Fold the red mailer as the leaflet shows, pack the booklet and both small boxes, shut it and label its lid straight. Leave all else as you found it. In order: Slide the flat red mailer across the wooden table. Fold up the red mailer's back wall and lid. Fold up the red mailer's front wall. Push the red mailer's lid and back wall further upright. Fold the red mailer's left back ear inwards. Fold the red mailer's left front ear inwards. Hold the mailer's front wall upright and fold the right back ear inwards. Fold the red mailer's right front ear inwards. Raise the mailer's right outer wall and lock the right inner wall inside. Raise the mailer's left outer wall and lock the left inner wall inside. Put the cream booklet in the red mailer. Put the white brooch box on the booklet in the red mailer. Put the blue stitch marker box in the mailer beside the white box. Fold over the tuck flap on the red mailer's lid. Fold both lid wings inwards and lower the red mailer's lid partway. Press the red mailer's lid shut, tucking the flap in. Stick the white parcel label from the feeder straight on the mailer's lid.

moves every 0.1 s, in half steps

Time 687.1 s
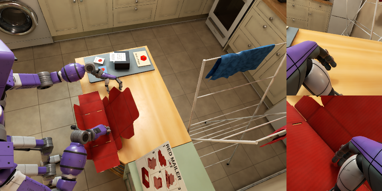C559 R468788349502600502576497565067t515503625i521585626m504585626r488586622e434748258 L483781425534569436409506458064t515495625i521416625m504415625r487414622e375758421

R500500500t500505500 L398490475535526509500t500499500i500499500m499500500
Rt500502500 L398490471533528509500t500493500i500504500m500502500
L432494480521520508500t500499500i500501500m499500500
L475498492t500499500i500499500
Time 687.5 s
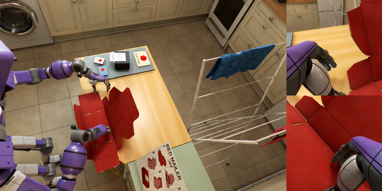C559 R468788349502600502576497565062t515508625i521585626m504585626r488586622e434748258 L463780421520584450403508475059t515490625i521417625m504416625r487414622e358759427

Lm500499500
hold
L500502500
R502502502 L504510498500508504500
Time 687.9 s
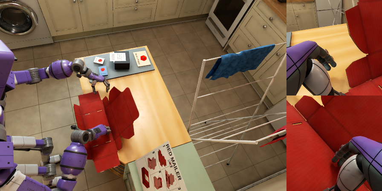C559 R468788349502600502576497565062t515508625i521585626m504585626r488586622e434748258 L463780421519584450403507477062t515492625i521415625m504415625r487414622e359759427

R504504504500496500500 L510520497499514510500
R503508506 L514522497499516514500
R504512504500496500500 L517522491501516514500
R502516502 L529518466501512508500
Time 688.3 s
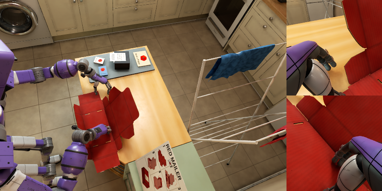C559 R469789350502600502574497567062t515508625i521585626m504585626r488586622e434748259 L465785419505585448401499487062t515492625i521415625m504415625r487414622e366756428

R500520500 L540512437500506502500
R498520498 L505496444500512500500
R498520496 L455480466502522498500
L430474474512518495500
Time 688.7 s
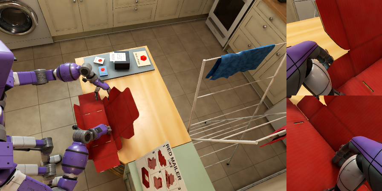C559 R469790350502600501574498568063t515507624i521585626m504585626r488586622e434748259 L464784409499586448400498498062t515492625i521414625m504415625r487414622e368757426

Rt500502501 L431476460523510492500
L447484443529506491500
Rt501503501 L468496435533502489500
Rt501503500 L495506427531496491500
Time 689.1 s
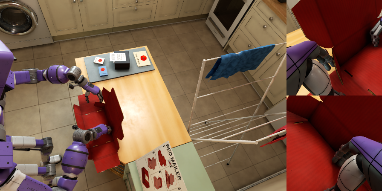C559 R469790350501600501574498568063t514507625i521585626m504585626r488586622e435748259 L453781399504594467400505503062t515492625i520414625m504415625r487414622e357759427

Rt501503500 L513514419529488495500i501502500
L528518434522482498500
L536520453518478500500
Rt501503500 L539522465516476501500i501499500
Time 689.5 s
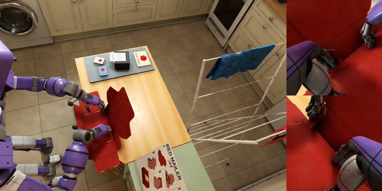C559 R469790350501600501574498568063t515507624i521585626m504585626r488586622e435748259 L458784386509598485401508491061t515492625i521416625m504415625r487414622e363765417

Rt501504500 L537520471514476501500
Rm500501499 L519510486
L499498506500502500500
L475486534490518499500i500498500
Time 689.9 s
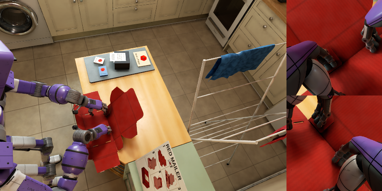C559 R469790350501600501574498568063t515507624i521585626m504585625r488586622e435748259 L462786383510599492402509482061t515492625i522416625m504415625r487414622e368767411

L457476554482528496500
Rm500500501 L448470562480528496500i499498500
Rt501505501 L440472561482526498500i499500500
L427484558486516499500
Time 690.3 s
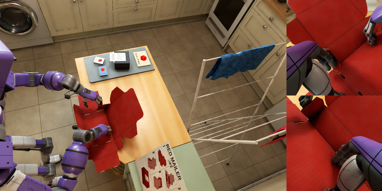C559 R469790350501600501574498568063t515507624i521585626m504586625r488586622e435748259 L451781395509597478400510501062t515492625i521414625m504415625r487414622e354760426

L410496558488504497500
L401508553490498497500
L399514549492494497500
L425512533494494497500e403460503
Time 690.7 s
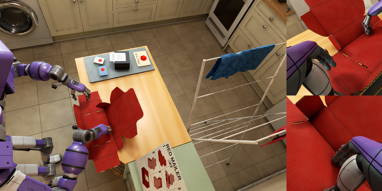C559 R469790350501600501574498568063t515507624i521585626m504586626r488586622e435748259 L430781406512595471401513500062t515492625i521414625m504415625r487414622e328750434

Rt501506501 L458506518496498500500e444478497
L483504511498500500500
Rt502505501
hold
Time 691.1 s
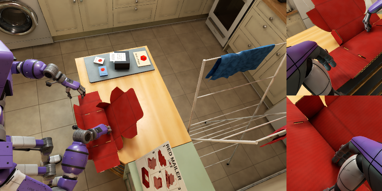C559 R469790350501600501574499568063t515508625i521585626m504586626r488586622e435748259 L424782408514594469401514499062t515492625i521414625m504415625r487414622e320747433

hold
Rt501506500 L463522487503496488500t500506500i500495500m500494500r500495500
L422544473506494476500t500511500i500489500m500489500r500489500
L402552469508494473500t500516499i500485500m500484500r500487500
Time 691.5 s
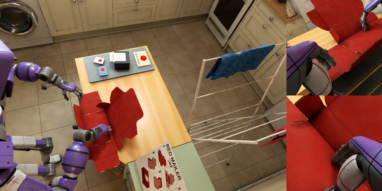C559 R469790350501600501574499568063t515507625i521585626m504586626r488586622e435748259 L416786406522593472403522497072t515496625i521410625m504410625r487409622e308747426

Ri500497500m500498500 L413548466508494475500t500516498i500485499m500484500r500487500
Rt500501500i500501500m500499500 L447536441505496484500
Ri500501500 L489518423r500493500e476544407
Rt501501500m500501500 L528488454502506504500i500499500
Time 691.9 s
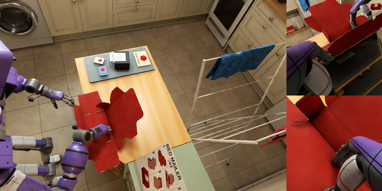C559 R469790350501600501574499568062t515507624i521585626m504585626r488586622e435748259 L405793394535591477406535495096t515512623i521395624m504394625r487396622e293747407

L551464497503514508500
L555458519505522516500
L551462519504528520500
L547464514504530522500
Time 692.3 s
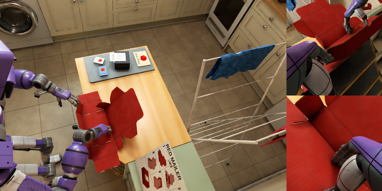C559 R469790350502600501574498568063t515507624i521585626m504585626r488586622e435748259 L415786395521595475404524511096t515512623i521396625m504395625r487393622e309751422

Rt501503500 L547466512506532523500
L546472504504532520500e607486564
L547478494502534518500m500498499e605500538
L546486480503536516500
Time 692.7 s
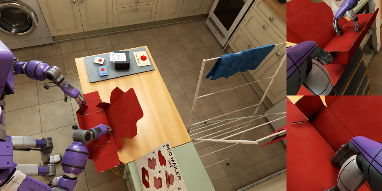C559 R469790350502600501574498568063t515507624i521585626m504586626r488586622e434748259 L424780396500597476407508535096t515512623i521396625m504394625r487393622e332748436

Rt501504501 L545494470501534514500m500498500
L534504457501530510500i501497499m500500501
L520516452501526506500
L504526450500518502500i501496498m500501500
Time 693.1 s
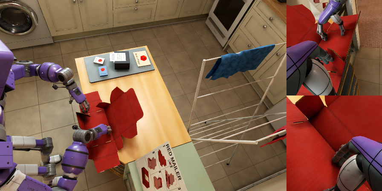C559 R469790350501600501574498568063t515507624i521585626m504586626r488586622e435748259 L430781388486597479417500556096t515512623i520396625m504393626r487393622e350752435

Rt501504501 L494526455500512500500
Rt501505501 L494512479i501497499
L501490512502498498500i501496498
L506464545504490496500i501495498
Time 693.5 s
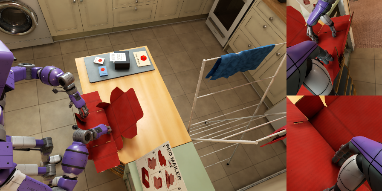C559 R469790350501600501574498568063t515507625i521585626m504586626r488586622e435748259 L429783383485597480419500559096t515512623i521394624m504393625r487393622e351754433

L509446561509484495500i501497499
Rt501505500 L511442539514476497500i501498499
L510450503518472502500i500499500
L511460489518474502500
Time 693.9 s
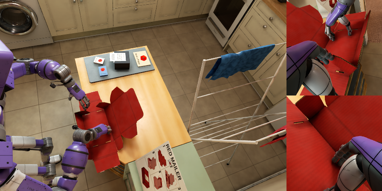C559 R469790350501600501574499568063t515508625i521585626m504586626r488586622e435748259 L431771391490599488411496545096t515512623i522393624m504393625r487393622e352749438

L509474491512482501500
Rt501505500 L504486496506490501500
L502496498i500501500
hold
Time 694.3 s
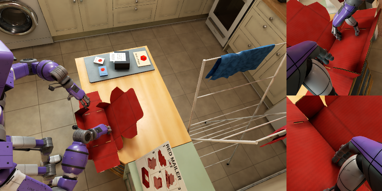C559 R469790350501600501574499568063t515507624i521585626m504586626r488586622e435748259 L432767390490599493407494536096t515513623i521394624m504393625r487393622e356748437

hold
hold
Rt501506500m500500499
hold
hold
hold
Rm500500501
Rt501506501
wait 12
Rt501507501
Rt501507501
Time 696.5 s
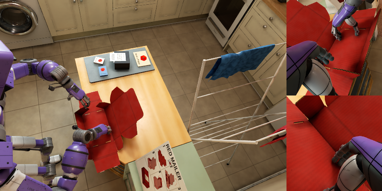C559 R469790350501600501574499568062t515508625i521586626m504586626r488586622e435748259 L432767390490599493407494537096t515513623i521394624m504393625r487393622e356749437

Rt502507500
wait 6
Rm500500499
hold
Re476526500
Re457550510
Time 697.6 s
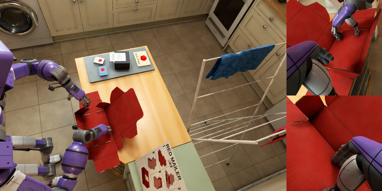C559 R469790350501600501574499568062t515508624i521586626m504586625r488586622e433749260 L432767390490599493407494537096t515513623i521394624m504393625r487393622e356749437

Rt501507500e444564519
R500518500m500500501e438564524
Re433562530
Re430558536
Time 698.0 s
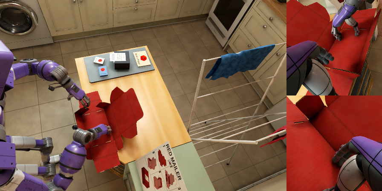C559 R469790350501600501573499568063t515508624i521586626m504586625r488586622e423761266 L432767390490599493407494537096t515513623i521394624m504393625r487393622e356748437

Re428556544
Re427550550
Re427544556
Re440532547
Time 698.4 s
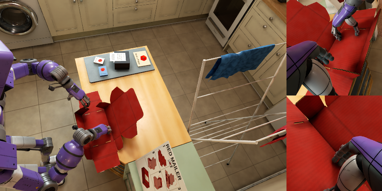C559 R469790350501600501573498568063t515508624i521586626m504586626r488586622e410771277 L432767390490599493407494537096t515513623i521394624m504393625r487393622e356748437

R500520498t502508501
hold
Rm499500500
hold
hold
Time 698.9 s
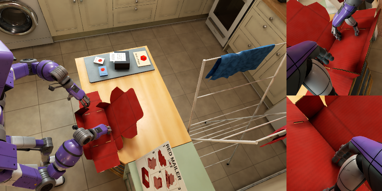C559 R469790350501600501574499568062t515508625i521586626m503586626r488586622e408772281 L432767390490599493407494537096t515513623i521394624m504393625r487393622e356748437

hold
Rm501500500 L501508462506486503500
L499516424512470505500
Rt502508500 L500518410516464503500
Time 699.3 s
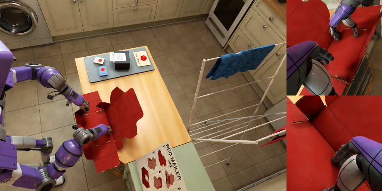C559 R469790350501600501574499568062t515508625i521586626m504586626r488586622e408772281 L431770380489599497403490522096t515513623i521394624m504393625r487393622e362753433

L504520414516466503500
L507534440509476509500
L511552471505486514500
L511564485501490516500
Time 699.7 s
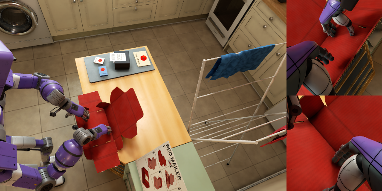C559 R469790350501600500574499568062t515508625i521586626m504586626r488586622e408772281 L432778369481598501402481505096t515513623i521394624m504393625r487393622e372760420

L515562489501492516500
L532538501501496516500
L549510514501498516500
Rt501507500 L559496519501500516500
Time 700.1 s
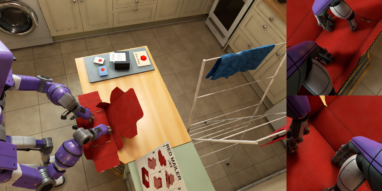C559 R469790350501600501574499568062t515508624i521586626m504586626r488586622e408772281 L438785369471596501404471502096t515513623i521394624m504393625r487393622e377761415

L555498519501500514500
Rm499500500 L535512511499500510500
R500514496504502498500 L516528505499500506500t500497501
R510490477508504501500 L504526502500500504500t500494502
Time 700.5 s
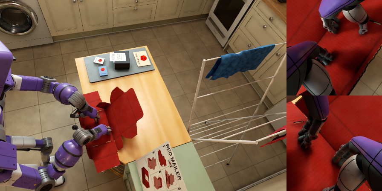C559 R469790350501600501574499567061t515509624i521586626m504586626r488586622e407772281 L446785371463593501407463502096t515519620i521394624m504397625r487393622e384758413

R524464452514506505500 Lt500491503
R541458425521510512500t500499500 L496524502t500489504m500495501
R550474408524514518500t499495500m501500500e506492454 Lt500487504m500494501
R557488407524510524500t499494500e514488461 Lt500486505m500493501
